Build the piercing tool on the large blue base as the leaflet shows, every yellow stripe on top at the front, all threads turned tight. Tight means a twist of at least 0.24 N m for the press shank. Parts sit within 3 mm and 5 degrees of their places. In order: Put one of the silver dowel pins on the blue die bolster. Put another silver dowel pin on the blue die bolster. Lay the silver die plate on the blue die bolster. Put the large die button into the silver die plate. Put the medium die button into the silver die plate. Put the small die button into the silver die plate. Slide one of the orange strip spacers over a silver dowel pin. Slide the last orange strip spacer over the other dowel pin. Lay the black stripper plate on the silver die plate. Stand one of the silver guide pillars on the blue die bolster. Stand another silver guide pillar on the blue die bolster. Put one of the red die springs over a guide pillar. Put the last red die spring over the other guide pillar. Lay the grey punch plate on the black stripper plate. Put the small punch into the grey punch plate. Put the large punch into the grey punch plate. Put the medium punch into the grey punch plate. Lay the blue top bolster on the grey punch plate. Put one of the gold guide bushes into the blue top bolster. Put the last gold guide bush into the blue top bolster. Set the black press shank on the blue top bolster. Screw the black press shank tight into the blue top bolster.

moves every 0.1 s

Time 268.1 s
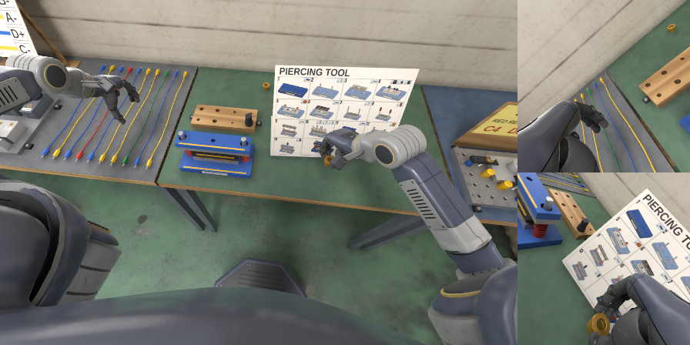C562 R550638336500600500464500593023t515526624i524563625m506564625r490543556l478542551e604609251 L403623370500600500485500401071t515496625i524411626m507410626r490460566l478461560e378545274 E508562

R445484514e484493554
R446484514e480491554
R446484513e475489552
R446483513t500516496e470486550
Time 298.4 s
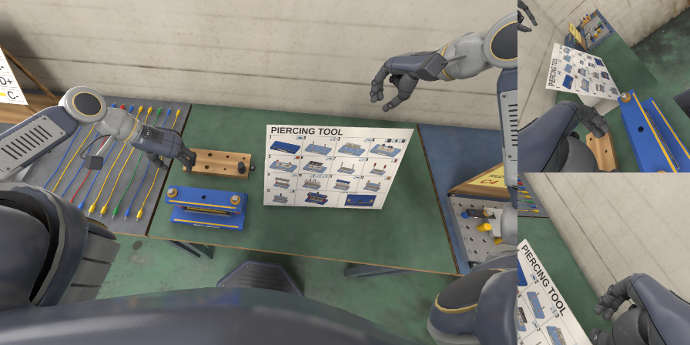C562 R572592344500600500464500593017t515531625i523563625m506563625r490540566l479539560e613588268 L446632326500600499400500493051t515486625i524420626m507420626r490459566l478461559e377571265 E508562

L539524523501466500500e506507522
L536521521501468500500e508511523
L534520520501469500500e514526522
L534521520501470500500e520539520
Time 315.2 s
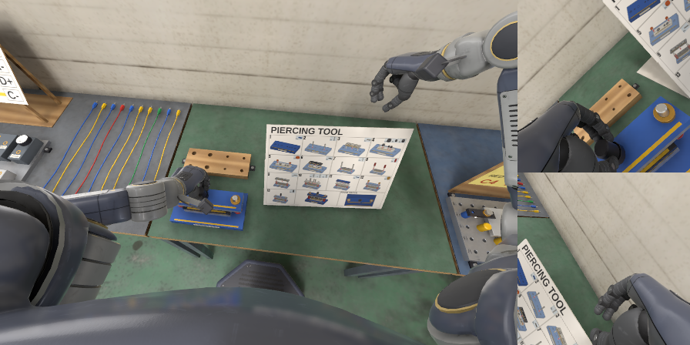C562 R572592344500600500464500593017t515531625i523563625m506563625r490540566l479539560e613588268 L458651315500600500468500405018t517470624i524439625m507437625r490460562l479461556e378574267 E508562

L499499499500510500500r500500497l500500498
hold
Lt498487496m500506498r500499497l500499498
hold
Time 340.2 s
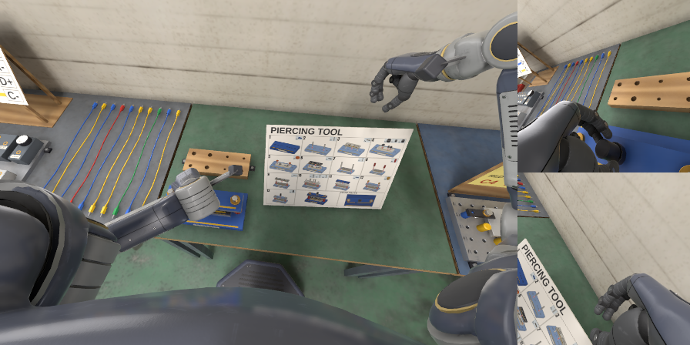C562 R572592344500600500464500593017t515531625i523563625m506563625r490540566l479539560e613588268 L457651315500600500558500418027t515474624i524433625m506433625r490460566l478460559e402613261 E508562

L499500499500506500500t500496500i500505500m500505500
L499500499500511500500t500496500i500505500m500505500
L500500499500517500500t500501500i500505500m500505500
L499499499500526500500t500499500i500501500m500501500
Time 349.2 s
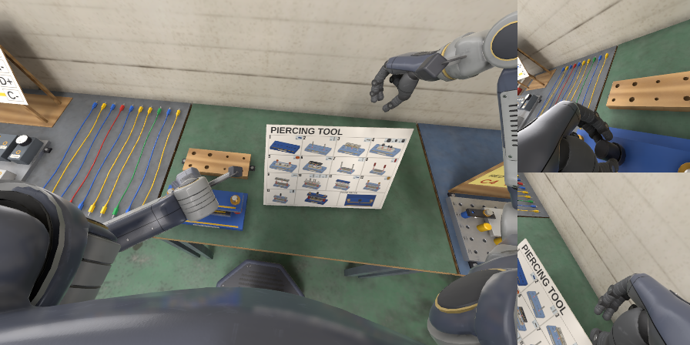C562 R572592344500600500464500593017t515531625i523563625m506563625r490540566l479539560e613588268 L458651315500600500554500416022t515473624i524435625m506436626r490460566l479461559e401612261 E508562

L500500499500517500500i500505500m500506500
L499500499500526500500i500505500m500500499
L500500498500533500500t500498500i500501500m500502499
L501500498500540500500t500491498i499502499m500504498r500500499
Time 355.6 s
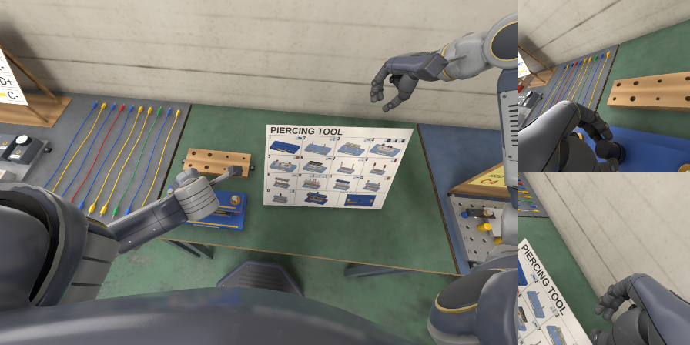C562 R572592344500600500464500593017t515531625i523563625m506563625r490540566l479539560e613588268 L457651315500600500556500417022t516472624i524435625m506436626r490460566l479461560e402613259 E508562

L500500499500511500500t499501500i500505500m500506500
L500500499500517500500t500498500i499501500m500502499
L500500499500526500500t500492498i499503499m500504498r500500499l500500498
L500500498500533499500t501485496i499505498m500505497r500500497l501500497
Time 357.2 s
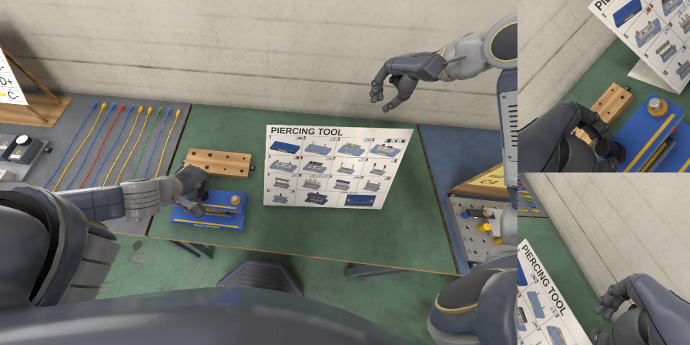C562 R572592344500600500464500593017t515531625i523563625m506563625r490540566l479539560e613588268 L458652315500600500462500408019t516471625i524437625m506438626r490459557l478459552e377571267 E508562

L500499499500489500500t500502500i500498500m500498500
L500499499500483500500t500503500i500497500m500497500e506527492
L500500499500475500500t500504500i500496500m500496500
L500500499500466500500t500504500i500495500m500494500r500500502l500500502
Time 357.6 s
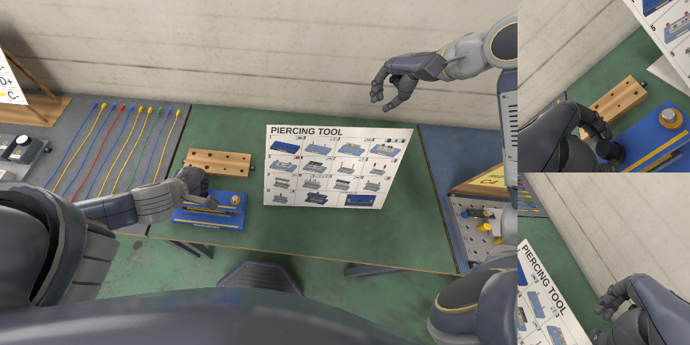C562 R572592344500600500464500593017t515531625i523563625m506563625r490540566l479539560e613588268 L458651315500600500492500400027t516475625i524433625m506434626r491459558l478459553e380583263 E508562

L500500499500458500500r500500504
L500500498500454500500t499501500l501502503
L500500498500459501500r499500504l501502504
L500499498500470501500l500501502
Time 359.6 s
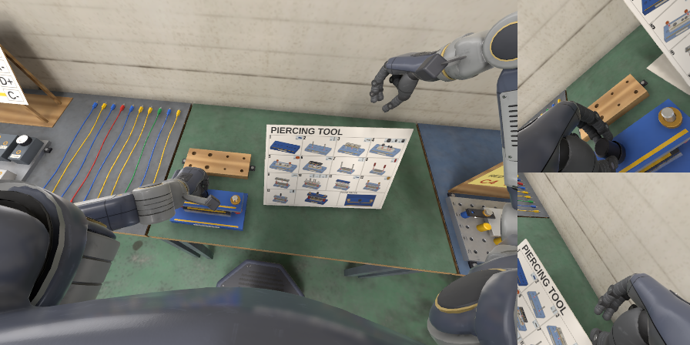C562 R572592344500600500464500593017t515531625i523563625m506563625r490540566l479539560e613588268 L458652315499600499479499402018t516469624i524436625m506437625r490460562l479460556e381584263 E508562

L499499499500528499500r500500497l500500498
L500499499501516499500t499486496m500508497r500500497l500500498
Ll500500498
L500499499t499488497i499506499m500506498r500499497l500499498
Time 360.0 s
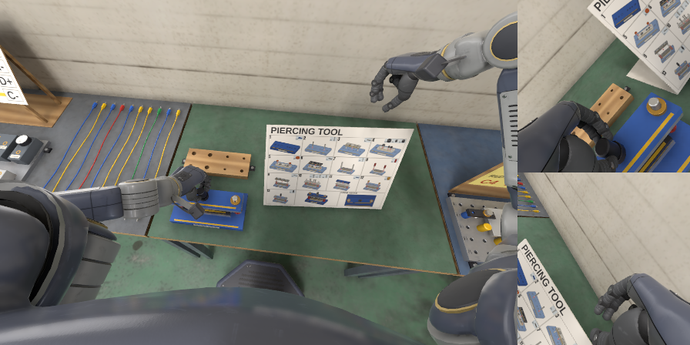C562 R572592344500600500464500593017t515531625i523563625m506563625r490540566l479539560e613588268 L457651314500600500460500408018t516469624i524436625m506437625r490460559l479460553e377570266 E508562

Lt499490497i499505499m500505498l500499498
Lt499493498i499504499m500504499
L500500500500498500500t500498499i500501499m500502499r500500501l500500501
L500500499500495500500t500501500i500499500m500499500
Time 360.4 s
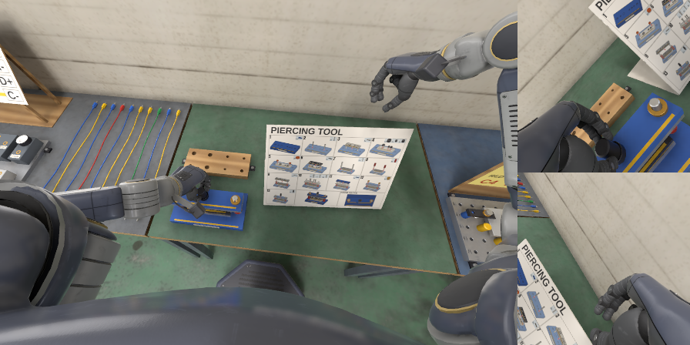C562 R572592344500600500464500593017t515531625i523563625m506563625r490540566l479539560e613588268 L457651315500600500462500407019t516471624i524436625m506437625r490460558l478459552e377571266 E508562

L500499499500490500500t500501500i500498500m500498500r500501501
L500499499500483500500t500502500i500496500m500496500l500501500e507527493
L500500499500474500500t500504500i500496500m500496500
L501500499500466500500t500505500i500496500m500495500r500500502l501501502
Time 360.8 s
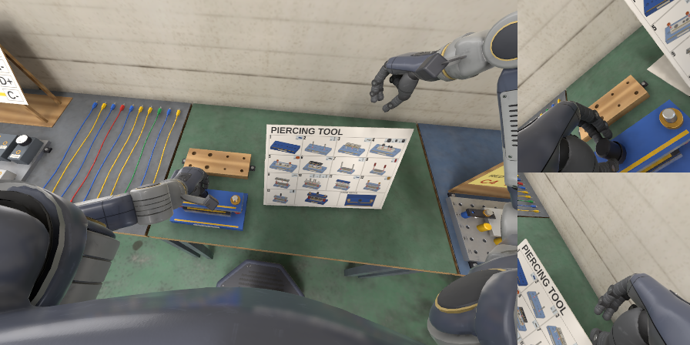C562 R572592344500600500464500593017t515531625i523563625m506563625r490540566l479539560e614588268 L457651315501600500493500400027t516474624i524432625m506433626r490460558l478460553e380583262 E508562

L501500500500458501500r500499505l501501503
L500500500500454501500l501501505
L500500499500460501500r500500504
L500500498500470501500t499500500l500500503
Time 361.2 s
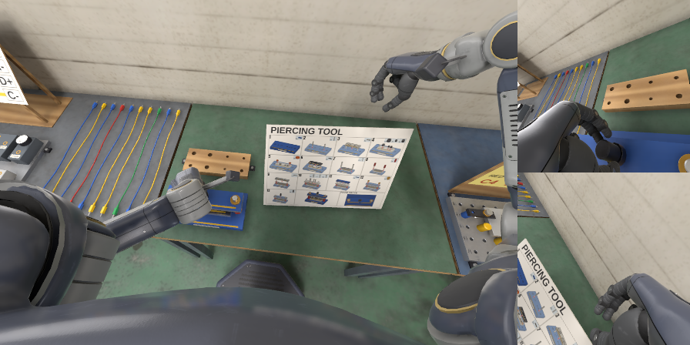C562 R572592344500600500464500593017t515531625i523563625m506563625r490540566l479539560e613588268 L457651315501600500552500414032t516477624i524430625m506430626r490460564l479461558e398610258 E508562

L500500498500483501500r500500502
Lr500500502
Ll500500501
hold
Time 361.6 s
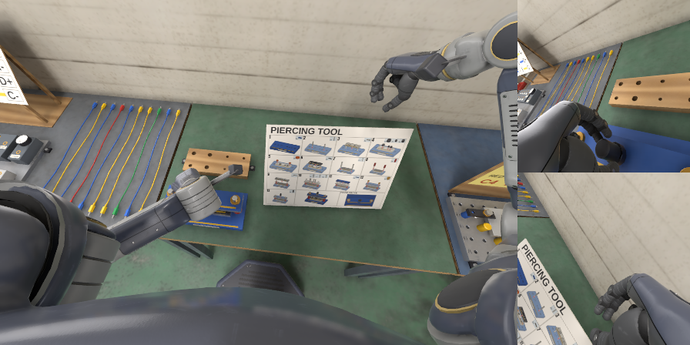C562 R572592344500600500464500593017t515531625i523563625m506563625r490540566l479539560e613588268 L457651315500600500560500420032t515477624i524430625m506430626r490460566l479461559e404615258 E508562

hold
hold
L500499499500502500500t500495500i500505500m500506500
L500499499499503499500
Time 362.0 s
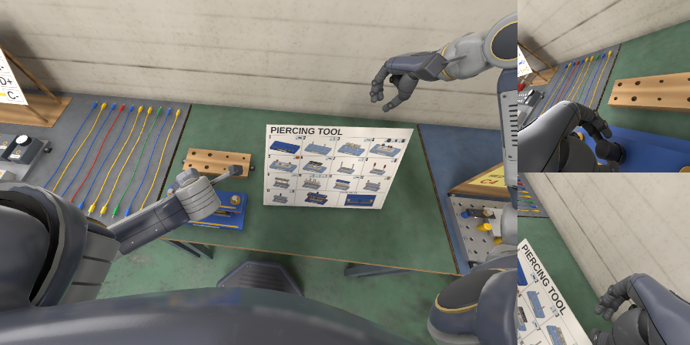C562 R572592344500600500464500593017t515531625i523563625m506563625r490540566l479539560e613588268 L457651315500600500558500418027t515474624i524432625m506433626r490460566l478461560e404615258 E508562

L500500499499504499500t500495500i500505500m500506500
L499500499500506500500t500495500i500505500m500506500
L499499499501511500500i500505500m500506500
L500499499500517500500t500501500i500505500m500500499
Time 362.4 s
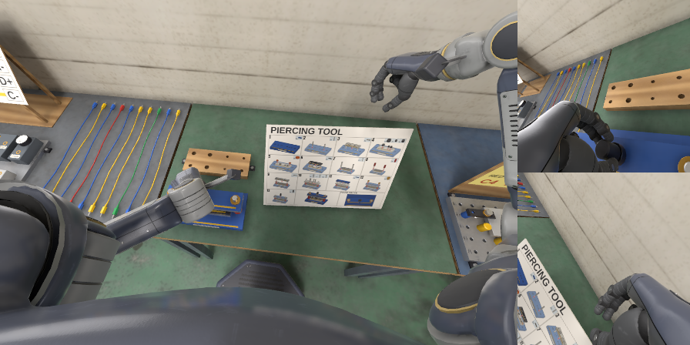C562 R572592344500600500464500593017t515531625i523563625m506563625r490540566l479539560e613588268 L457651315500600500547500412019t516472625i524438626m506438627r490460566l479461560e400611259 E508562

L500500499500526500500t500496499i499501500m500503499
L500500498500533500500t500490497i499503499m500505498r500499498l500499498
L500500498500540500500t500484495i499504498m500508497r500500497l501500497
L500500499500544499500t499484496i499506498l501499497
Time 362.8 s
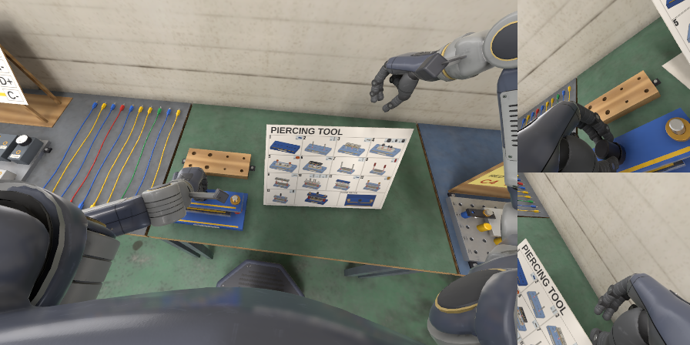C562 R572592344500600500464500593017t515531625i523563625m506563625r490540566l479539560e613588268 L458651315499600499495499400018t516471624i524438625m506438626r490460564l479461557e385592261 E508562

L499499499500539499500t499485496r500500497l501499497
L499499499500529499500r500500497e487449518
L500499499500516499500i499506498m500508497r500500497l500500498
Lt498486496r500500497l500500498
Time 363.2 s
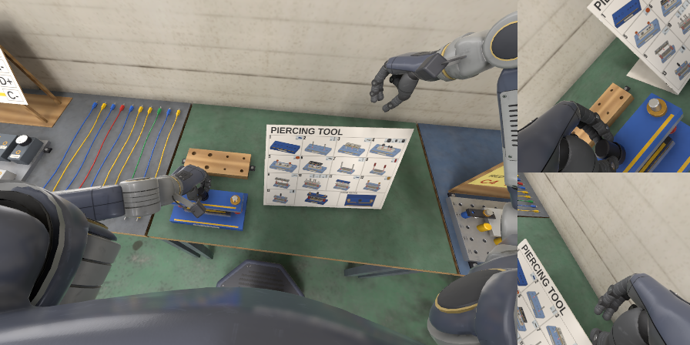C562 R572592344500600500464500593017t515531625i523563625m506563625r490540566l479539560e613588268 L458651315500600499460499408018t517470624i524438625m506438626r491460561l479460555e377571267 E508562

Lt498488496i499505498m500507497l500500498
Lt498490497i499503499m500506498r500499497l500499498
Lt498493498m500505498l500500499
L500499499500498500500t500497500i500501500m500502500r500500501
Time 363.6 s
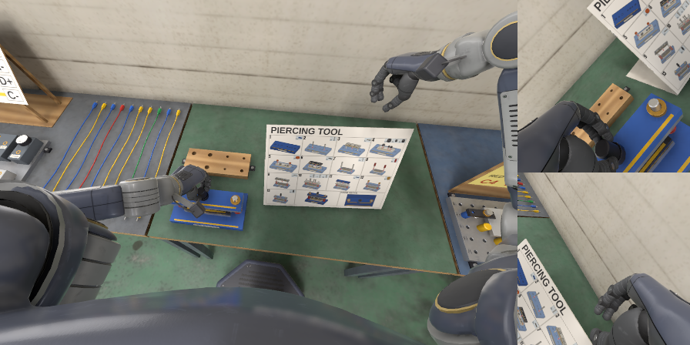C562 R572592344500600500464500593017t515531625i523563625m506563625r490540566l479539560e613588268 L458651315500600499460499408018t516471624i524438625m506437626r491459558l479459552e377571267 E508562

L500499499500495500500t500501500i500499500m500499500l500501501
L499499499500490500500t500502500i500498500m500498500l500500501
L499500499500483500500t500503500i500497500m500497500
L500500499501474501500t500504500i500496500m500496500
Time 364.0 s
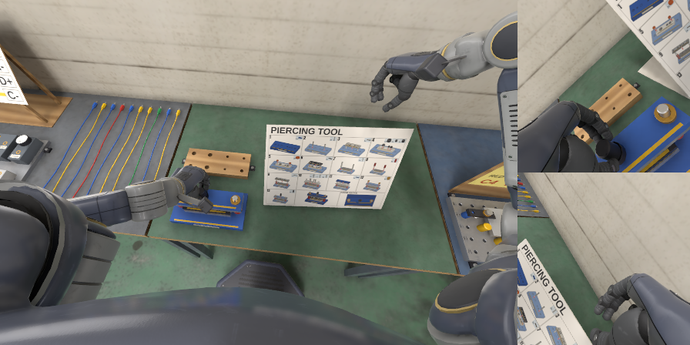C562 R572592344500600500464500593017t515531625i523563625m506563625r490540566l479539560e613588268 L457651315500600499480499402024t516474625i524435625m506435626r491460560l478460553e379578263 E508562

L500500499501466501500t500504500i500494500m500494500r500500502l501501502
L500500499500458500500t499503500m500495499l501502503e536562497
L500500499500454501500m500497499e543558512
L501500499500460501500r500500502
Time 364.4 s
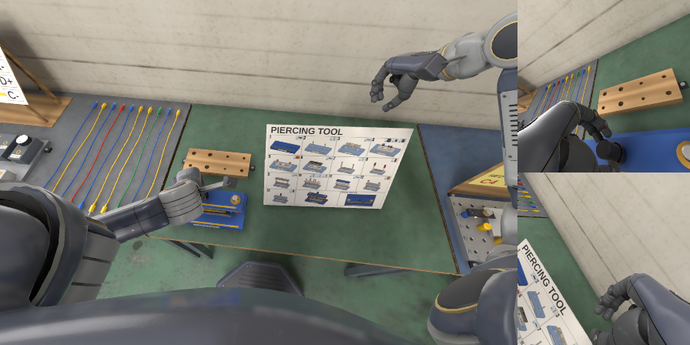C562 R572592344500600500464500593017t515531625i523563625m506563625r490540566l479539560e613588268 L458651315501600500541500409033t515477625i524430625m506429625r491460562l479462556e393603261 E508562

L501500499500470501500l500500502
L499500498500484501500r499500502
L499500498500495501500r499500502
Lr500500502l500500501
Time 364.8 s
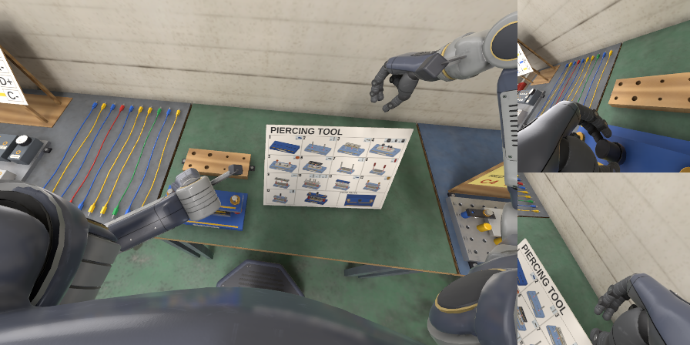C562 R572592344500600500464500593017t515531625i523563625m506563625r490540566l479539560e613588268 L457651315500600500559500420033t515477625i524430625m506429625r490460564l479462558e402613261 E508562

Lr500500502l500500501
hold
Ll500499501
Lt500494500i500505500m500505500
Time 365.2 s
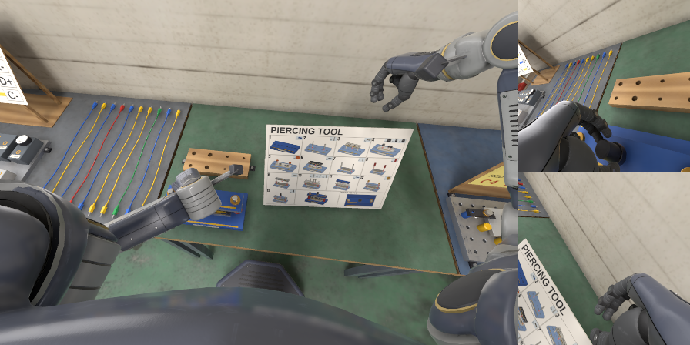C562 R572592344500600500464500593017t515531625i523563625m506563625r490540566l479539560e613588268 L457651315499600500559500419033t515477625i524430625m506429625r490460566l479461559e403613261 E508562

L500500498500502500500
L500500498500504499500t500494500i500505500m500505500
L499499499500505499500t500494500i500505500m500505500
L499499499500508500500i500505500m500505500
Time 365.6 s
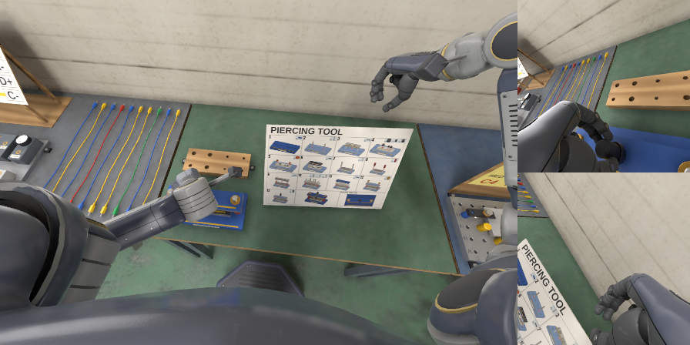C562 R572592344500600500464500593017t515531625i523563625m506563625r490540566l479539560e613588268 L458651315500600500554500416020t515471625i524436626m506436625r490460566l479461559e401612261 E508562

L500500500500514500500t500500499i500505500m500505500
L499500500500521500500t500495498i499502499m500501499
L499500499500529500500t500488497i499503499m500502499r500500499l500500499
L500500498500537500500t500482495i499505498m500504498r500500497l501500497
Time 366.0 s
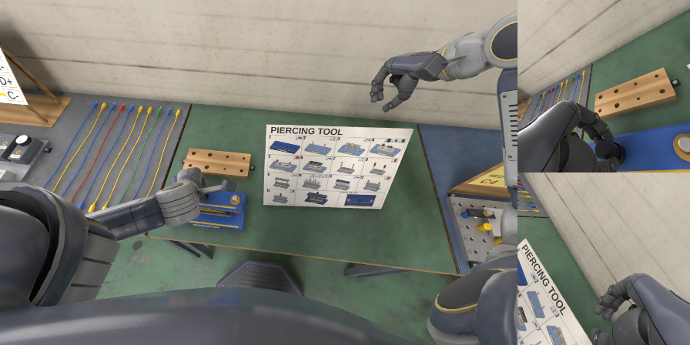C562 R572592344500600500464500593017t515531625i523563625m506563625r490540566l479539560e613588268 L458652315499600500519500402018t516471625i524438625m506437625r490460565l478461559e390600263 E508562

L500500499500544499500t500482495i499506498m500505498
L499500499500542499500t499484495m500506497r500500497e470429513
L499499499500534499500r500500497l501500498
L500499500500522500500i499507498l500500498
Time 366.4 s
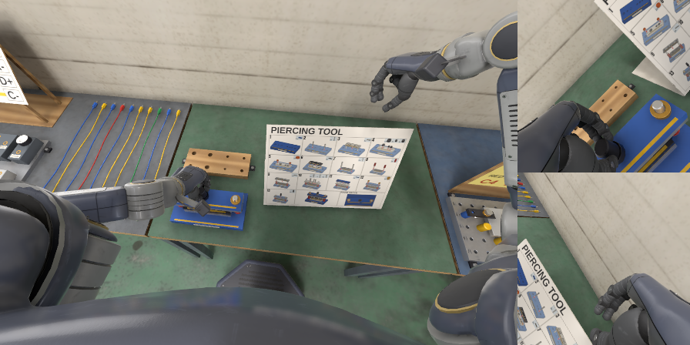C562 R572592344500600500464500593017t515531625i523563625m506563625r490540566l479539560e613588268 L458652315500600499464499407017t517469624i524437625m506437625r490460561l479461556e378573269 E508562

L500499500500510500500r500500497l500500498
Lr500499497l500500498
hold
Lr500499498l500499498
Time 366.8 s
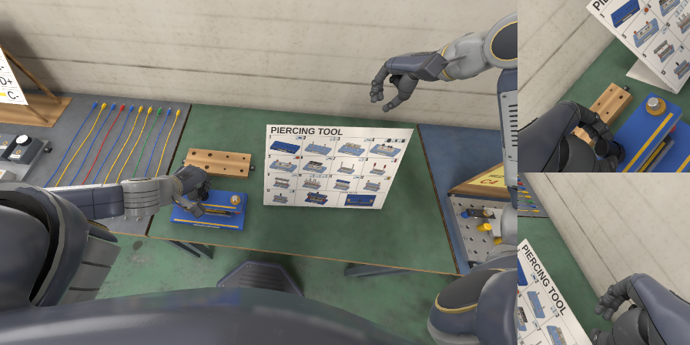C562 R572592344500600500464500593017t515531625i523563625m506563625r490540566l479539560e613588268 L458652315500600499460499408017t516469624i524437625m506437625r490459558l479460553e377569270 E508562

L500499500501499500500t499492498i499503499m500503499r500500499l500500499
L500499500501497500500t500499500i500501500m500501500r500501501l500500501
L500499500500492500500t500501500i500498500m500498500
L499499500500486500500t500502500i500497500m500497500
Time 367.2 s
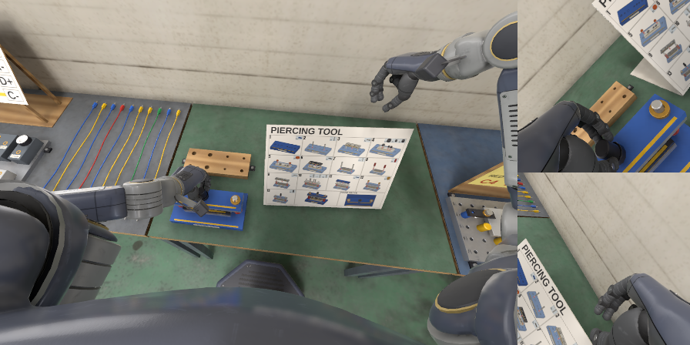C562 R572592344500600500464500593017t515531625i523563625m506563625r490540566l479539560e613588268 L458651315500600500468499405021t516472625i524436625m506436625r490460559l478460554e378572269 E508562

L499500499500479500500t500503500i500496500m500496500
L500500499501470500500t500505499i500494500m500495500r500500502l500500501
L501499499501462500500t499505499l500500503e528562490
L501499499500455500500t499503500r500501503
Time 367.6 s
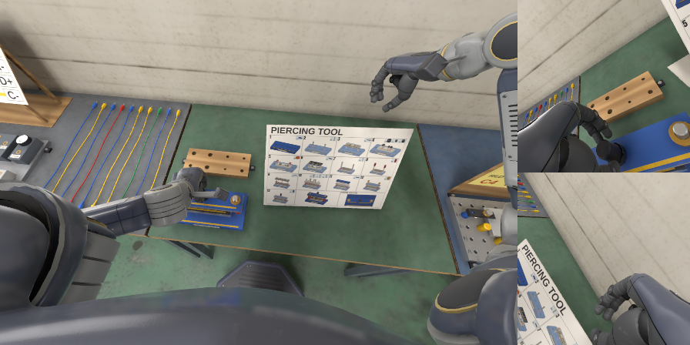C562 R572592344500600500464500593017t515531625i523563625m506563625r490540566l479539560e614588268 L458651315501600501517500401032t516477624i524430625m506431625r490460561l478460556e385592263 E508562

L500500499500456500500t499501500r500500502l500500503
L501500498500464501500r500500502
L500500498500477501500r500500502l500500502
L500501498500490501500r500500502
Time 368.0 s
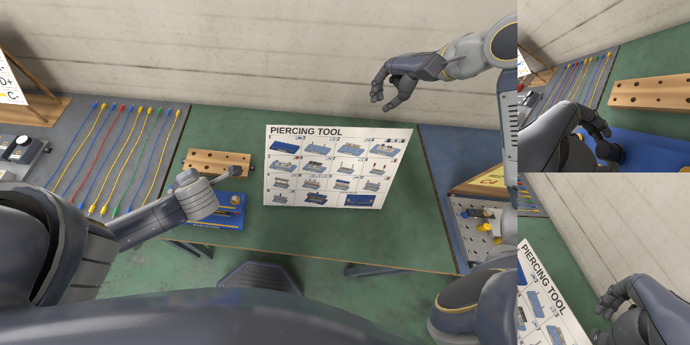C562 R572592344500600500464500593017t515531625i523563625m506563625r490540566l479539560e613588268 L457651315500600501559500419032t515477624i524430625m506430625r490461564l478460558e402613260 E508562

Ll501500501
L499500499r500499502
hold
hold
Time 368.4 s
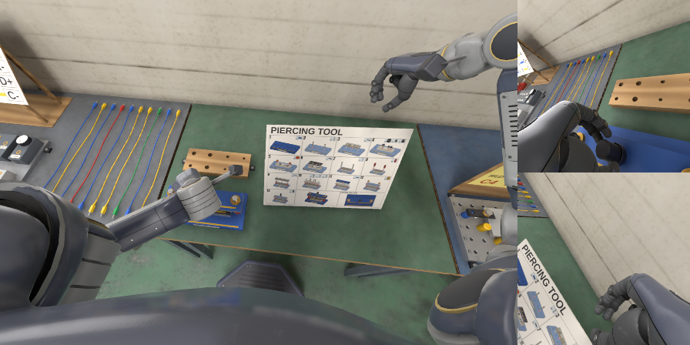C562 R572592344500600500464500593017t515531625i523563625m506563625r490540566l479539560e613588268 L457651315500600501559501420032t515477624i524430625m506430625r491460566l479460559e403614261 E508562

L500500499500502500500t500496500i500504500m500504500
L500500499500503500500t500495500i500505500
L500499498500504499500i500505500m500504500
L500499498499506499500t500496500i500505500m500504500
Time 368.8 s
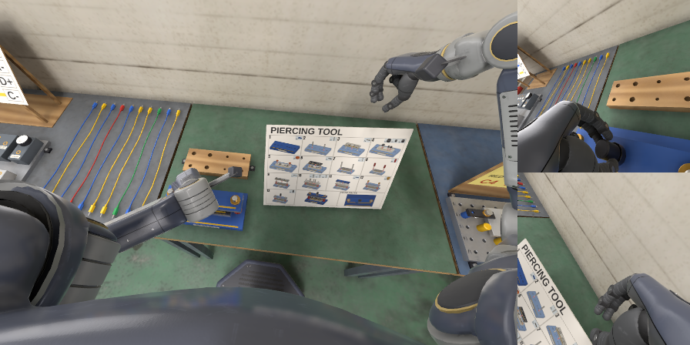C562 R572592344500600500464500593017t515531625i523563625m506563625r490540566l479539560e613588268 L457651315500600500555500417023t515473624i524435625m506434625r491460566l479460559e401612261 E508562

L499500499499511500500t500496500i500505500m500504500
L499500499500517500500t500496500i500505500m500504500
L499500499500526500500t500498500i499501500m500501500
L499500499500533500500t500493498i499503499m500502499r500500499l500500499
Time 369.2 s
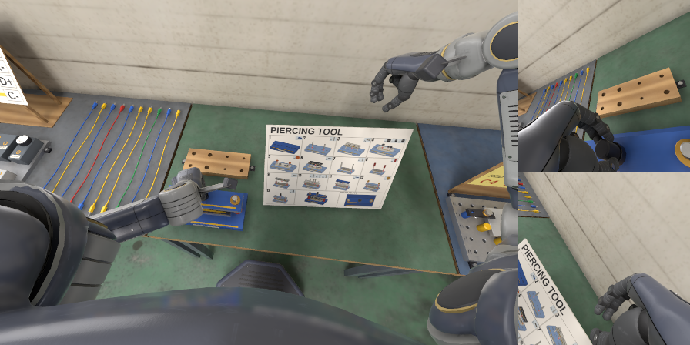C562 R572592344500600500464500593017t515531625i523563625m506563625r490540566l479539560e613588268 L457652315500600500526500403020t516472625i524437626m506437625r491460566l479460559e392603262 E508562

L499500498500532499500t499487496i499505498m500504498r500500497l500500497
L499500498500527499500t499485496i499507498m500505498
L500499499500516500500i499508498m500506498r500500497
Lt498486496m500507498r499500497l501499498
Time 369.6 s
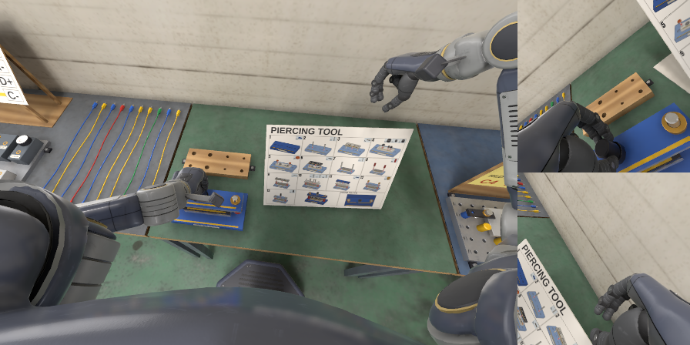C562 R572592344500600500464500593017t515531625i523563625m506563625r490540566l479539560e613588268 L458652315500600499494499400018t517470624i524438626m506437625r491460562l479460556e382586264 E508562

Lt498489497m500506498l501499498
Li499507498r500500497l500499498
Lt499491497i499505498m500504498
L499500499500498500500t500497499i500502499m500501499r500500501l500501500
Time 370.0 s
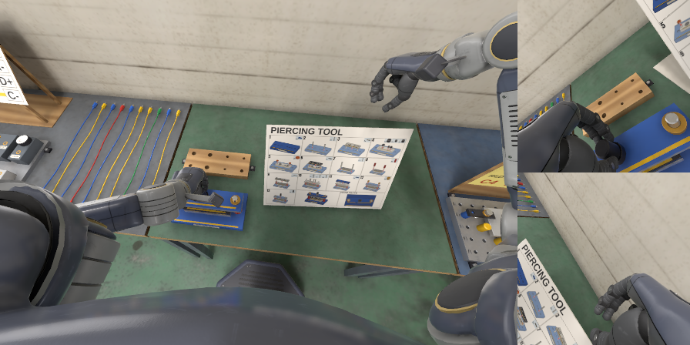C562 R572592344500600500464500593017t515531625i523563625m506563625r490540566l479539560e613588268 L458652315500600499494499400018t516471624i524438626m506437625r490460559l479459554e382586264 E508562

L499500499500495500500t500501500i500499500m500499500l500500501
L499499499501490500500t500502500i500498500m500498500
L499499499501484500500t500503500i500496500m500497500
L499500499500480500500t500503500i500496500m500496500
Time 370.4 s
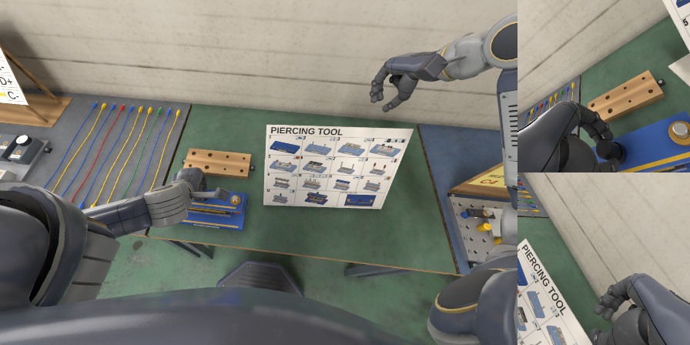C562 R572592344500600500464500593017t515531625i523563625m506563625r490540566l479539560e613588268 L457651315500600500513500401024t516473624i524435626m506435625r490460561l478459555e385593262 E508562

L499500499500480500500t500505500i499493500m500495500r500500502l500500502
L500500499501487500500t499503500i499495500m500496500
Lr500500502
Lr500500502l500500501
